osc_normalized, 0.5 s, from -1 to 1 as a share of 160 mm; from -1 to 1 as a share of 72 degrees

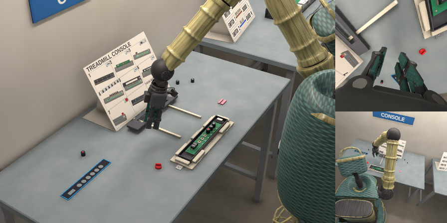R 696 -19 123, 16 10 -98, -51 86 0, 34. Base. Camera 135 1309 1171, 29 -77 -57, -94 -35 0

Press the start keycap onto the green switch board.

[0.658, 0.380, -0.019, -0.006, -0.002, -0.529, 0.40, 0.000, 0.000, 0.000]
